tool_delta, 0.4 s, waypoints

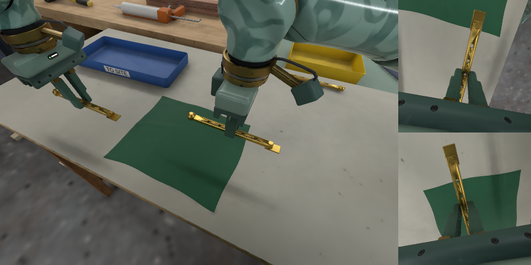R 66 266 220, 0 100 0, -44 0 -90, 13. L -268 265 301, 9 100 -3, -44 1 -90, 13. Base. Head -5 52. Camera 355, 0 79 62, 100 0 0

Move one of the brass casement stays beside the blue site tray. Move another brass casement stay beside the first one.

R414500525500500501487 L500500499500500500487 B500500500
